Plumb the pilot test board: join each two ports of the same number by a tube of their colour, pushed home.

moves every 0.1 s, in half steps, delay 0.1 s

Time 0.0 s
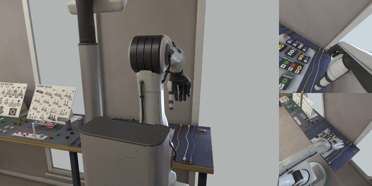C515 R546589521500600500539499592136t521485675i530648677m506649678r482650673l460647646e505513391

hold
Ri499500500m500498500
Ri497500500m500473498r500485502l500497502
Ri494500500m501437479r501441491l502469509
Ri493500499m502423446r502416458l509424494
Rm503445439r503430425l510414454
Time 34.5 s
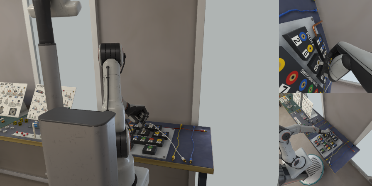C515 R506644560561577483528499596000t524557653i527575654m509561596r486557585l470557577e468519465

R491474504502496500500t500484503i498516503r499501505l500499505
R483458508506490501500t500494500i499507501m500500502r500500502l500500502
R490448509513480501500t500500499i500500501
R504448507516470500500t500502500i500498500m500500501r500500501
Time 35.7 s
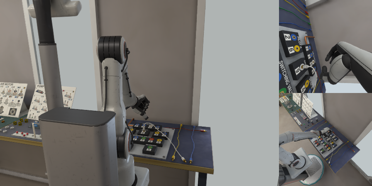C515 R508626567559576527481481596011t524543655i525591657m509561605r486557594l470555584e473512440

R508496500503478495500
R508494500503478495500
R508496500501478496500
R508498498499478494500
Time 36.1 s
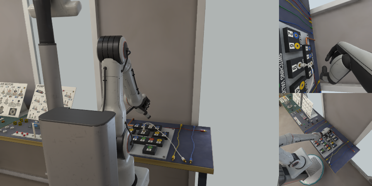C515 R510624568556573538465480591011t524543655i525591657m509561605r486557594l470555584e473512438

R507498496499478494500
R507498494499476496500
R508500492497476497500
R511502487495476497500
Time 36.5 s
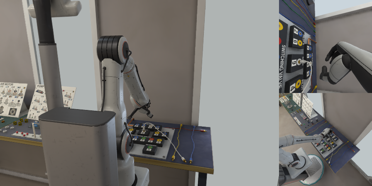C515 R511624568552571547449483584011t524543655i525591657m509561605r486557594l470555584e474512438

R512502483495474497500
R515502476493472497500
R518502471489472498500
R522502464485470499500
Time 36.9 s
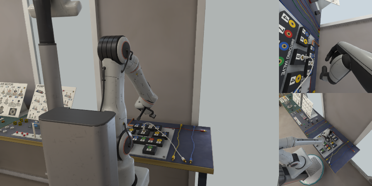C515 R513624565544572554433487573011t524543655i525591657m509561605r486557594l470555584e475512438

R526502455482468502500
R531504448479468505500
R534504443476468504500
R533504441474470504500
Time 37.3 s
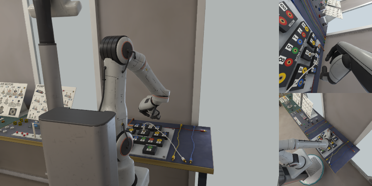C515 R517625555531578554417494556011t524543655i525591657m509561605r486557594l470555584e478512439

R533504441472472504500
R535504438470474505500
R537506438470474505500
R537508438470474503500
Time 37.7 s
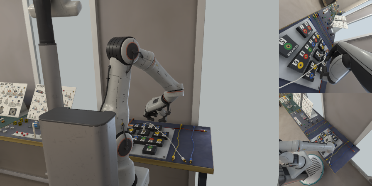C515 R524627541518588543407500538011t524543655i525591657m509561605r486557594l470555584e483513443

R535510438470474503500
R533510439468474503500
R533514441468474503500
R534516443470474503500
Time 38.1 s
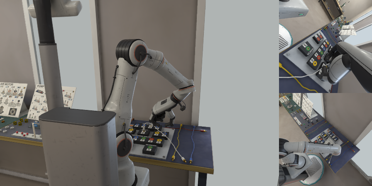C515 R531629526508596526402504518011t524543655i525591657m509561605r486557594l470555584e491516449

R532520445470474503500
R531522448469474501500
R529524450469474501500
R528526452469474501500
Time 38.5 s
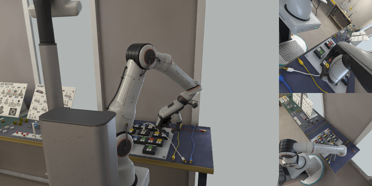C515 R538634512503600505400503498011t524543655i525590657m509561605r486557594l470555584e500520456

R528530452469474501500
R526534455469474501500
R526536455471474501500
R522540462473476500500
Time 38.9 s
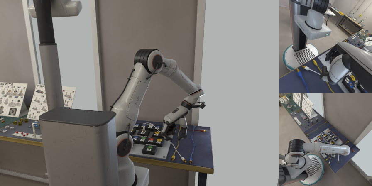C515 R545640500503599483402499480011t524543655i525590657m509561605r486557594l470555584e508526464

R515542470479480499500
R508532482485486499500
R503514493
hold
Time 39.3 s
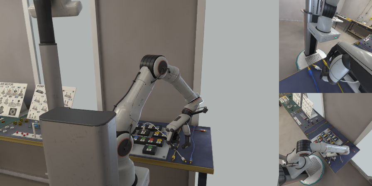C515 R550648492506595468406495466011t524543655i525590657m509561605r486557594l470555584e513533471

hold
hold
hold
hold
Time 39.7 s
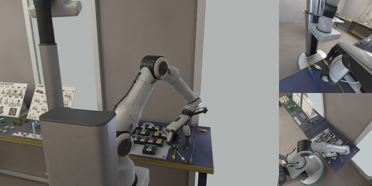C515 R550648493506594468406495466011t524543655i525590657m509561605r486557594l470555584e513533471

hold
R498500499
R496500499
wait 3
R506508490500498500500
R512518481
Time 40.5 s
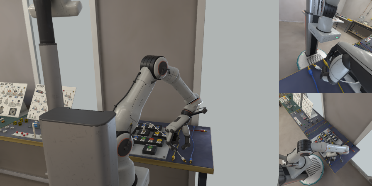C515 R549649493506594468406495466011t524543655i525590657m509561605r486557594l470555584e513533471

R514526474500498500500
R514530474
R511530477500498498500
R508528484
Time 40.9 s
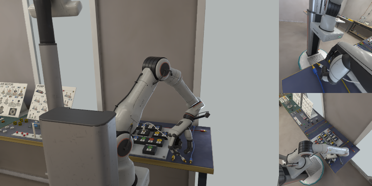C515 R552654488506594468407494465011t524543655i525590657m509561605r486557594l470555584e516535471

R504522491502498500500
R501516494
R499508496
hold
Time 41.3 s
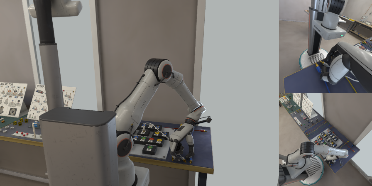C515 R554659486507595468407495464011t524543655i525590657m509561605r486557594l470555584e518537471

hold
R499496496t500502500i500497500
R501496494t500504500i500495500
Ri500495500
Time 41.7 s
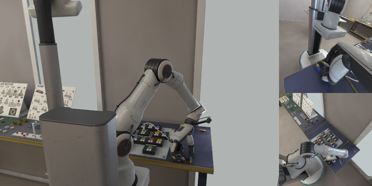C515 R554659486507595468407495463011t524544655i525590657m509561605r486557594l470555584e518536471

R500500498t500504500i501494500
Ri501494500
Rt500503499i501494499
R498500499t500503499i500494499
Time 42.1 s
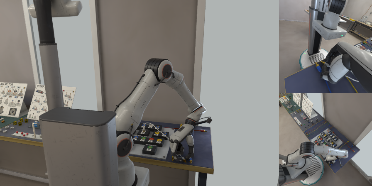C515 R554659485507595468407495463003t524548655i526583657m509561605r486557594l470555584e518536471

Rt500504500i500494500
hold
Rt501504499i501496498m500500499r500500499l500500499
Rt501505498i501495497m500500498r500500498l500500498
